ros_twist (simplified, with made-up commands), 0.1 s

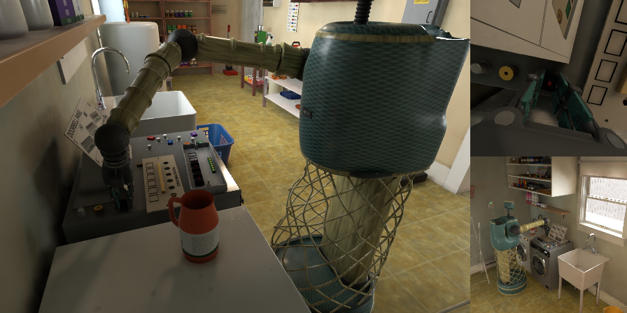R 845 32 31, 5 -15 -99, -100 6 -6, 25. Base. Camera 718 813 573, -26 -84 -47, -96 29 1

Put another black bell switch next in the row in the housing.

twist: {linear: {x: -0.055, y: 0.009, z: 0.127}, angular: {x: 0.00, y: 0.00, z: 0.18}}
gripper: {position: 0.000}
cmd_vel: {linear: {x: 0.000, y: 0.000}, angular: {z: 0.00}}
